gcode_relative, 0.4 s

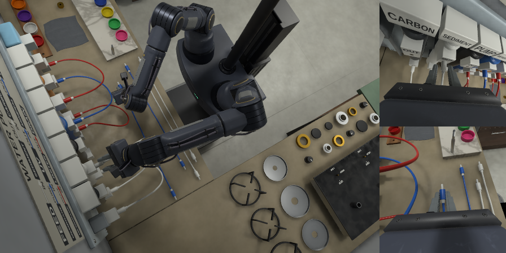R 497 -93 940, -1 -65 -76, -100 1 0, 13. L 691 213 1144, 62 -25 -74, 3 -94 34, 25. Base. Camera 661 384 2087, -29 -16 -94, -86 48 18

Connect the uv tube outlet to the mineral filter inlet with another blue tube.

T1 G91 G1 X0.0 Y0.0 Z0.0 A0.0 B0.0 C0.0 S0.4
T2 G91 G1 X-66.7 Y45.4 Z26.5 A3.3 B1.7 C12.7 S29.3
